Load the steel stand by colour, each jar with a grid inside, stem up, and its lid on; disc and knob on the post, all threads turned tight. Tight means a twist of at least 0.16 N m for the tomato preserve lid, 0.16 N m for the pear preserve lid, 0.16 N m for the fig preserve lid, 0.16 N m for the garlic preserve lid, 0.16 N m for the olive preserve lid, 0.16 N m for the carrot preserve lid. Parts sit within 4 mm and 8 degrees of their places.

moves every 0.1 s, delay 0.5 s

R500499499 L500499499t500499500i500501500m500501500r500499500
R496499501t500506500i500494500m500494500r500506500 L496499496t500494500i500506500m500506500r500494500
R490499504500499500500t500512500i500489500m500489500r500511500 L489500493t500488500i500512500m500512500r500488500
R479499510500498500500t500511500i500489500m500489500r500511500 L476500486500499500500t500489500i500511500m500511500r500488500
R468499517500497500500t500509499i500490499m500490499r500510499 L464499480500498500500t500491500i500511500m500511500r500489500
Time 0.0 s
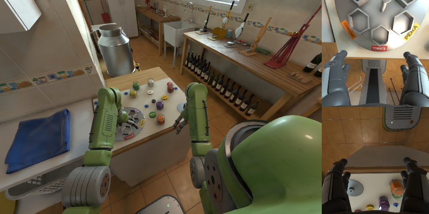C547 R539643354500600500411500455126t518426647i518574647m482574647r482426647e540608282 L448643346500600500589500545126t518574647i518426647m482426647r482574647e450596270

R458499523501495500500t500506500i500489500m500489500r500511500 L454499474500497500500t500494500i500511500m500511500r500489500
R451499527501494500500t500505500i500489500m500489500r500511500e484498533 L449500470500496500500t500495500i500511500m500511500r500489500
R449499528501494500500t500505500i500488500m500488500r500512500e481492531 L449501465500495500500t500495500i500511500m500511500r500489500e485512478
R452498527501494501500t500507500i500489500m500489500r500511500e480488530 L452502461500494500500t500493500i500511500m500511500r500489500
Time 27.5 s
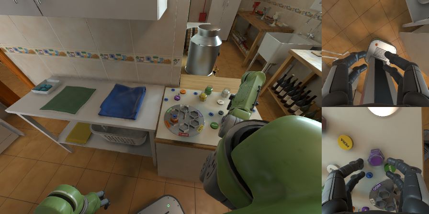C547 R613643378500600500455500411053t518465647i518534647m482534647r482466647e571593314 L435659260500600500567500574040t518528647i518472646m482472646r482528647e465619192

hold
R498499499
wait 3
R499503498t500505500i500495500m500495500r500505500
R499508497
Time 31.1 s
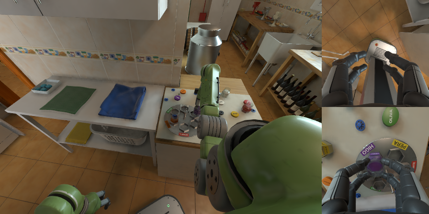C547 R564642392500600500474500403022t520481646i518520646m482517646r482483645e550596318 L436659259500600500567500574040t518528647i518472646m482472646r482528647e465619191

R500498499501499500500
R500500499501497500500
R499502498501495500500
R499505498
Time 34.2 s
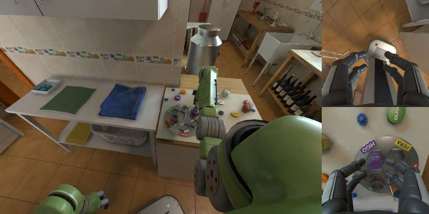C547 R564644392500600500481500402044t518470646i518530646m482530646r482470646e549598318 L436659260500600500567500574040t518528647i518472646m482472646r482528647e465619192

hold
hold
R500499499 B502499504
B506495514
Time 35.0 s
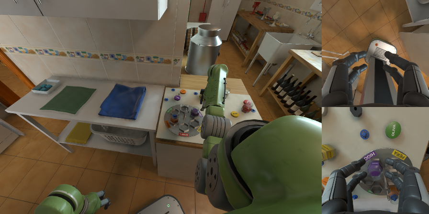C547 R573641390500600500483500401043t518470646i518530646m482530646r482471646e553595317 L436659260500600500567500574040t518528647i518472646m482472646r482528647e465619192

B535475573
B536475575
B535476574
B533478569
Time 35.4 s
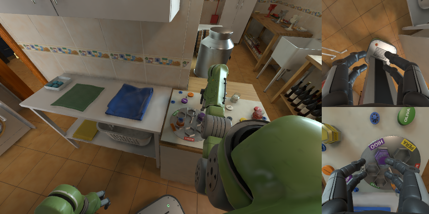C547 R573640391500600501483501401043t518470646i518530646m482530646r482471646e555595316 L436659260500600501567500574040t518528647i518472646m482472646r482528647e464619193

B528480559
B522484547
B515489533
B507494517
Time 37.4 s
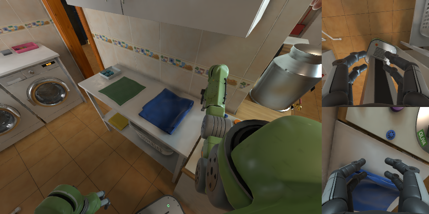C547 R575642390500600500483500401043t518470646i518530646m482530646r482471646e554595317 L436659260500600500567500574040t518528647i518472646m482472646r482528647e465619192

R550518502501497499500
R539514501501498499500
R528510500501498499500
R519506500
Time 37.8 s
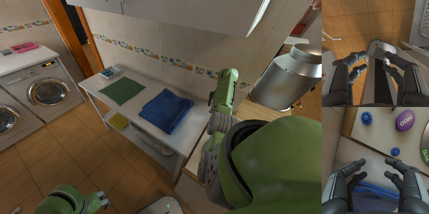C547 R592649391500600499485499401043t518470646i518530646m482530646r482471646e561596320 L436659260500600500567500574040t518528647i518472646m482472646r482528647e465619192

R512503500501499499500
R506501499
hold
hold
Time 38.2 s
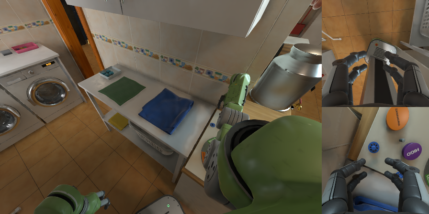C547 R610656392499600500489499401043t518470646i518530646m482530646r482471646e572594325 L435659259500600500567500574040t518528647i518472646m482472646r482528647e465619191

hold
R499503498t500502500i500498500m500498500r500502500
R500508498t500504500i500496500m500496500r500504500
R500513498t500504500i500496500
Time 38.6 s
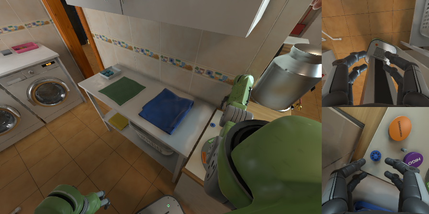C547 R615658393500600500490500400043t518470646i518530646m482530646r482471646e575593326 L435659259500600500567500574040t518528647i518472646m482472646r482528647e465619192

R500514498t500504500i500496500m500496500r500504500
R499512498t500504501i500496501m500496501r500504501
R499507498500500500500t500504501i500496501m500496501
R499502499t500505500i500495500m500496500r500504500
Rt500506500i500494500m500494500r500505500
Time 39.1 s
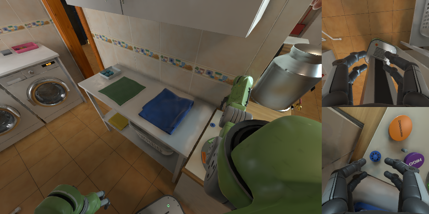C547 R615659393500600500490500400040t518472646i518528646m482528646r482472646e575594326 L435659260500600500567500574040t518528647i518472646m482472646r482528647e465619192

Rt500506500i500494500m500494500r500505500
Rt500505500i500494500m500495500r500505500
Rt500506500i500494500m500494500r500505500
Rt500506500i500494500m500494500r500505500
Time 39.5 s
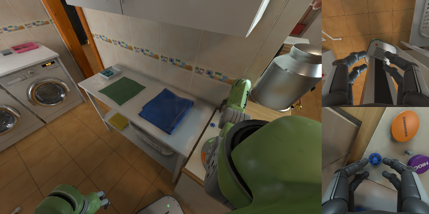C547 R615665392500600500490500400030t518477647i518524647m482524647r482476647e575596326 L435659259500600500567500574040t518528647i518472646m482472646r482528647e465619192

Rt500506500i500494500m500495500r500505500
Rt500501500i500499500m500494500r500505500
Ri500499499m500494500r500505500
Rm500494500r500505500
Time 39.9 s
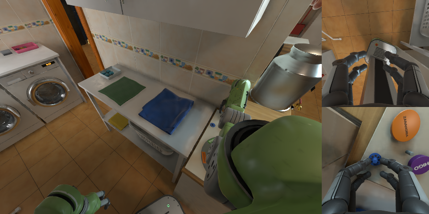C547 R615665393500600500490500400016t518484647i518517647m482518647r482482647e575596326 L435659259500600500567500574040t518528647i518472646m482472646r482528647e465619192

Rm500494500r500505500
Rr500505499
Rt500506497i500493497m500495497r500505497
Rt500510496i500487495m500489494r500511495
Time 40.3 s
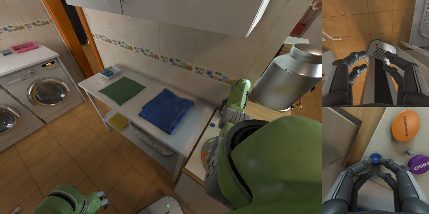C547 R615665393500600500490500400009t518489648i518514648m482511647r482488647e575596326 L435659259500600500567500574040t518528647i518472646m482472646r482528647e465619192

Rt500513494i500481492m500484491r500516492
hold
hold
Rr500514493
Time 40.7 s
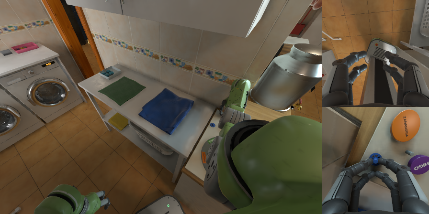C547 R615665393500600500490500400010t518488647i518514647m482506648r482492647e575596326 L435659259500600500567500574040t518528647i518472646m482472646r482528647e465619192

hold
hold
R496495497
R490490495
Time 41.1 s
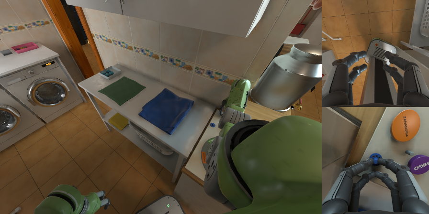C547 R615665393500600500490500400006t518490646i518512646m482505646r482494646e575596326 L435659259500600500567500574040t518528647i518472646m482472646r482528647e465619192

R475486489
R460483483
R447483478
R439482475499499500500
R436484474
R435484474499499501500e467502469 Le500501500
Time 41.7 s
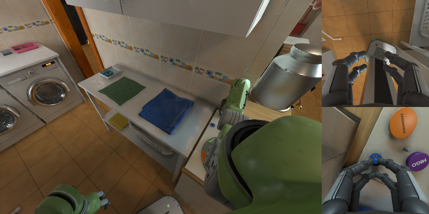C547 R612662391500600500490500400006t518490646i518512646m482505646r482494646e574597325 L435659259500600500567500574040t518528647i518472646m482472646r482528647e465619191

R436485474499499501500
R436484474
R438486475499499501500e476505474
R441486476e480507478
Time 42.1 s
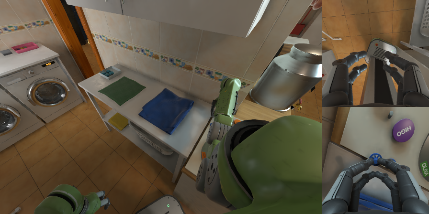C547 R590656383501600501491501400006t518490646i518512646m482505646r482494646e561603314 L436659260500600500567500574040t518528647i518472646m482472646r482528647e465619192

R451489480499499501500e485505484
R463491486e490501489
R476494491499499501500e494500494
R485496493e496500497
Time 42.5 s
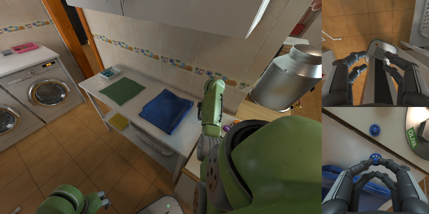C547 R565650373501600501492501400006t518490646i518512646m482505646r482494646e549606301 L436660260500600500567500574040t518528647i518472646m482472646r482528647e465620192

R492498496e498500499
Re499500501
hold
hold
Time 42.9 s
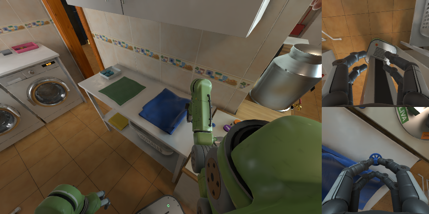C547 R547645366501600501493501400006t518490646i518512646m482505646r482494646e542607293 L436659260500600500567500574040t518528647i518472646m482472646r482528647e465619192

hold
hold
hold
R500500499
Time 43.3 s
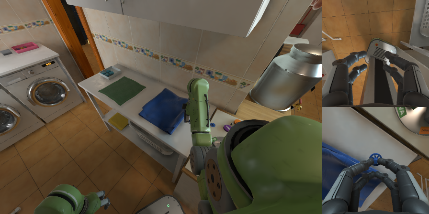C547 R543644364500600500494500400006t518490646i518512646m482505646r482494646e541607292 L436659260500600500567500574040t518528647i518472646m482472646r482528647e465619192

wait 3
R500498499 L500498499
R500492499e500493501 L500492499e500490499
R500484499e500484501 L500484499e500482499
R500477500e500478501 L500478500e500477500
R500477499e500477500 L500478499e500477500
R500480499e500480500 L500481499e500480500
R500488499 L500488499e500488500
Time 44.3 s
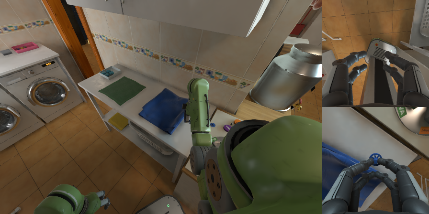C547 R544644364500600500494500400006t518490646i518512646m482505646r482494646e541607292 L436659260500600500567500574040t518528647i518472646m482472646r482528647e465619192

R500496499
hold
hold
hold
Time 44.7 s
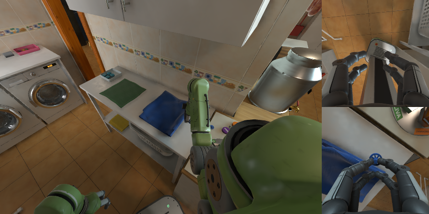C547 R544644365500600500494500400006t518490646i518512646m482505646r482494646e541607292 L436659260500600500567500574040t518528647i518472646m482472646r482528647e465619192

hold
B497498499
B490494498
B481489496
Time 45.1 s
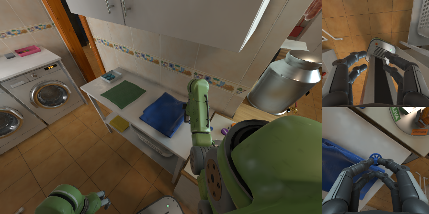C547 R544645364500600500494500400006t518490646i518512646m482505646r482494646e541608292 L436659260500600500567500574040t518528647i518472646m482472646r482528647e465619192

B471483494
B461477491
B453472490
B447469488
B443467487
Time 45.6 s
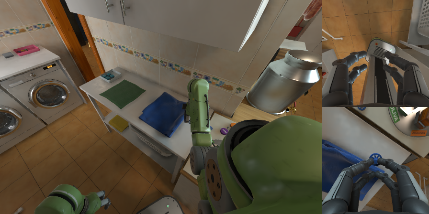C547 R544645364501600500494500400006t518490646i518512646m482505646r482494646e542607291 L437659259500600500567500574040t518528647i518472646m482472646r482528647e466619191

B440465487
B439465487
B440465487
B443467487
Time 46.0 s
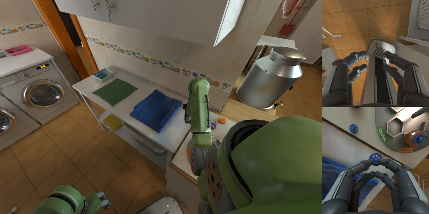C547 R544644364500600500494500400006t518490646i518512646m482505646r482494646e539607293 L436659259500600500567500574040t518528647i518472646m482472646r482528647e463619192

L499500499 B448469488
B454473490
B461478492
B470483493
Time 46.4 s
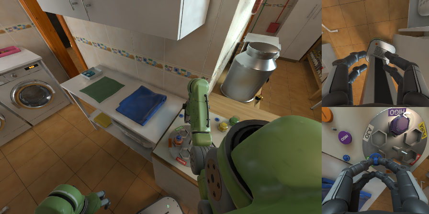C547 R544645364500600500494500400006t518490646i518512646m482505646r482494646e537607294 L436659260500600500567500574040t518528647i518472646m482472646r482528647e462619193

B480488495
B490494498
hold
hold
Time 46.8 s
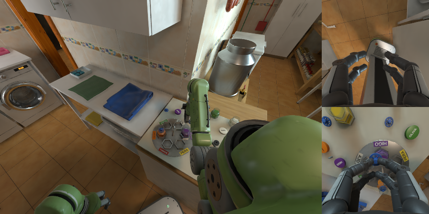C547 R543644365500600500494500400006t518490646i518512646m482505646r482494646e537608294 L435659260499600500567500574040t518528647i518472646m482472646r482528647e462619194

R498500501
hold
hold
hold
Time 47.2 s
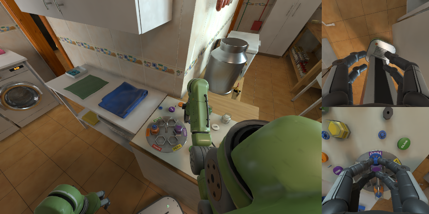C547 R543644365500600501494500400006t518490646i518512646m482505646r482494646e539608293 L435659260499600501567500574040t518528647i518472646m482472646r482528647e464619193

hold
hold
hold
R493502500
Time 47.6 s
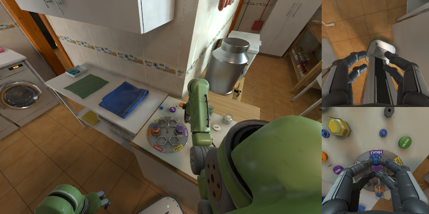C547 R544645364500600500494500400006t518490646i518512646m482505646r482494646e542607291 L436659260500600500567500574040t518528647i518472646m482472646r482528647e466619191

R486505499
R476509498
R469511498
R470512499
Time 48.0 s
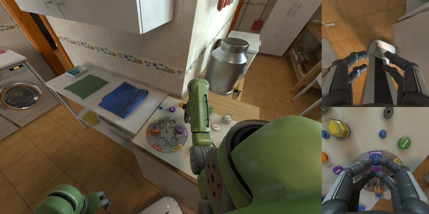C547 R544645365500600500494500400006t518490646i518512646m482505646r482494646e541607292 L436659260500600500567500574040t518528647i518472646m482472646r482528647e465619192

R475511499e494505499
R484509499e496502498
R492508499e498502498
R497505499e500502499
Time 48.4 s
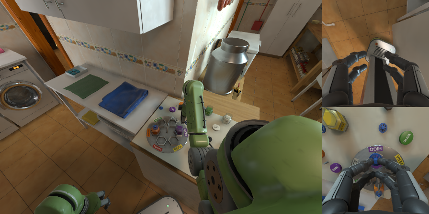C547 R537647364500600500494500400006t518490646i518512646m482505646r482494646e540609292 L436659260500600500567500574040t518528647i518472646m482472646r482528647e465619192

hold
hold
hold
hold
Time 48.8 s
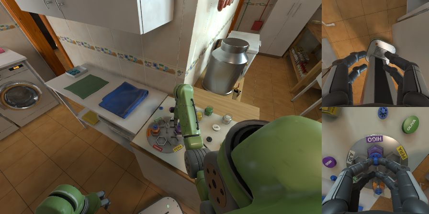C547 R528652364500600500494500400006t518490646i518512646m482505646r482494646e537612291 L436660260500600500567500574040t518528647i518472646m482472646r482528647e465619192

R501501499
R502503500
R501506500
R500507500
R500507499
R500506499
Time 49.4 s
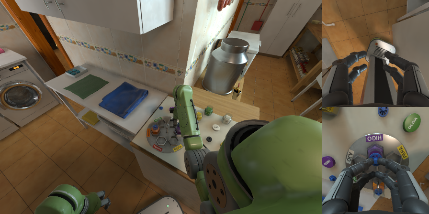C547 R527653364500600500494500400006t518490646i518512646m482505646r482494646e537613291 L436660260500600500567500574040t518528647i518472646m482472646r482528647e465619192

R500504499
R500502499
hold
hold
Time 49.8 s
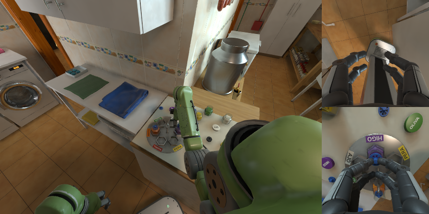C547 R528655364500600500494500400006t518490646i518512646m482505646r482494646e537614291 L436659260500600500567500574040t518528647i518472646m482472646r482528647e465619192

hold
R500499499t500506498i500491497m500492497r500507497
Rt500499500i500499500m500499500r500501500
Ri500501500m500501500r500499500
R500499499t500499500i500501500m500501500r500499500
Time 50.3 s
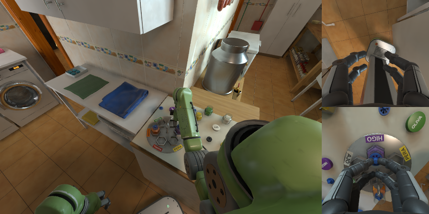C547 R528657364500600500494500400006t518490646i518512646m482505646r482494646e537615291 L436659260500600500567500574040t518528647i518472646m482472646r482528647e465619192

Rt500499499i500502499m500502499r500498499
Rt500498499i500502499m500503499r500497499
R500498499t500492500i500508500m500512500r500490500
R501495499t500487500i500513500m500517500r500484500
R504492502t500482500i500517500m500520500r500481501
R511489506t500484500i500516500m500518500r500482501
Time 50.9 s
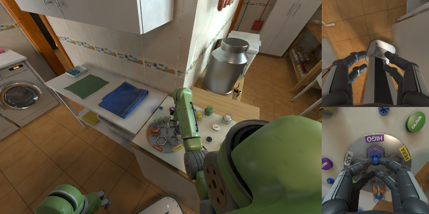C547 R528657364500600500494500400010t518488647i518514647m482507647r482492646e537615291 L436659260500600500567500574040t518528647i518472646m482472646r482528647e465619192

R525490515t500491500i500509500
R539493525i500503500m500507500
R551497533
R557499536
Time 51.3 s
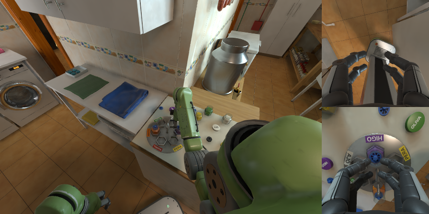C547 R528656364500600500494500400025t518480646i518521647m482516646r482483646e537615291 L436659260500600500567500574040t518528647i518472646m482472646r482528647e465619192

R559500537
R560501537
R559501537
R558501536
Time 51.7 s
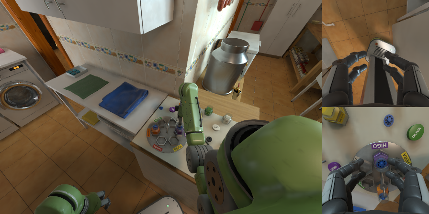C547 R537653371500600500494500400053t518465646i518535647m482533646r482466647e539611297 L436660260500600500567500574040t518528647i518472646m482472646r482528647e465619192

R556501535
R553501532
R542500526
R531499519
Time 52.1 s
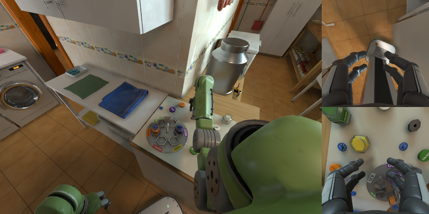C547 R560653386499600499494499400053t518465646i518535647m482534646r482466647e548607312 L436659260500600500567500574040t518528647i518472646m482472646r482528647e465619192

R519499512
R511499507
R504499502
R501499500
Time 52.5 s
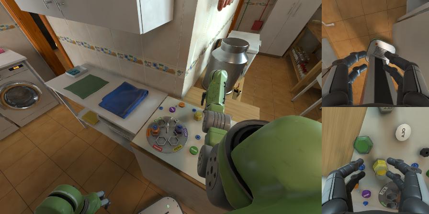C547 R583654400499600499494499400053t518465646i518535647m482534646r482466647e560598328 L436659260500600500567500574040t518528647i518472646m482472646r482528647e465619191

hold
hold
R499503499t500503500i500497500m500498500r500503500
R499509498t500505500i500495500m500495500r500505500
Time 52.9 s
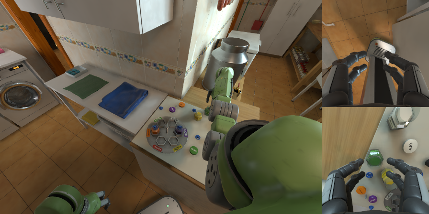C547 R593655407500600500494499400053t518465646i518535647m482534646r482466647e566592334 L435659259500600500567500574040t518528647i518472646m482472646r482528647e465619191

R499515498i500495500r500505500
R499516499t500505500i500495500m500496500r500506500
R499513499t500505500i500495500m500496500r500506500
R499508499t500505500i500495500m500496500r500506500
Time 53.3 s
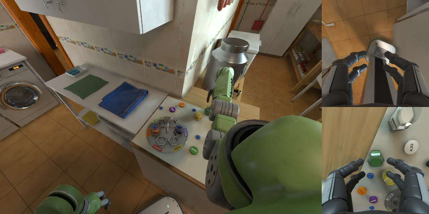C547 R594655407500600500494500400053t518465646i518535647m482534646r482466647e566592335 L436659259500600500567500574040t518528647i518472646m482472646r482528647e465619191

R499503498t500505500i500495500m500496500r500506500
Rt500505500i500495500m500496500r500506500
Rt500505500i500495500m500496500r500506500
Rt500505500i500495500m500496500r500506500
